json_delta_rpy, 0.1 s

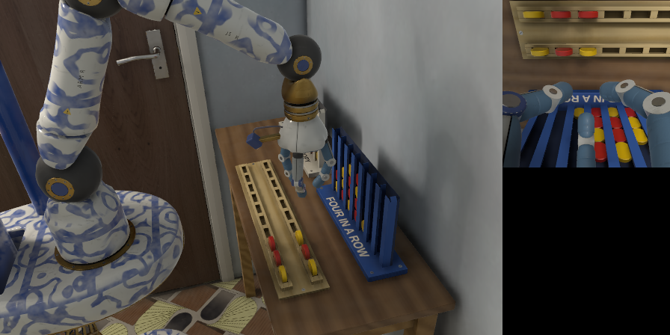R 485 -51 922, 2 0 -100, 50 87 0, 32, tips 0 -24 146, 21 12 146, -20 12 147. Base. Camera 287 -728 1425, 12 83 -54, 98 -20 -9

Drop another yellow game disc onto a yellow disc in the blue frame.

{"arm": {"position": {"x": -5.0, "y": 0.7, "z": -21.7}}}
